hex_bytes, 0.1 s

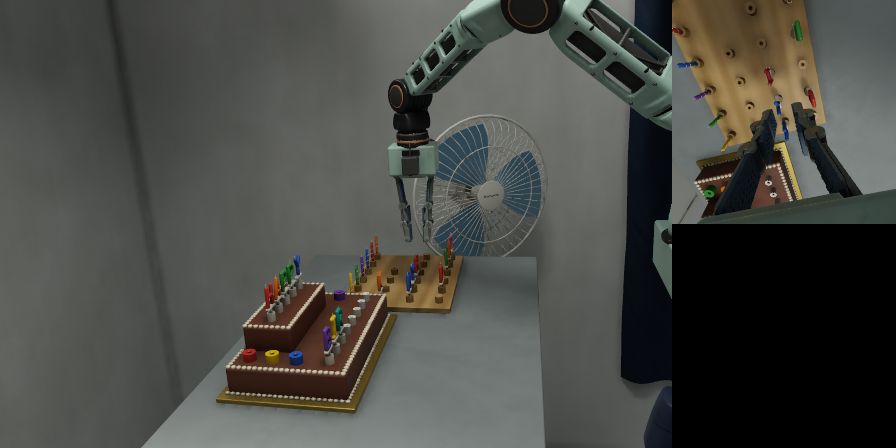R 136 394 1305, 0 100 0, 96 0 -27, 24. Base. Camera 539, -2 27 96, 100 8 0

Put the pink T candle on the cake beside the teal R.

92684F81D800800800D2E800800800
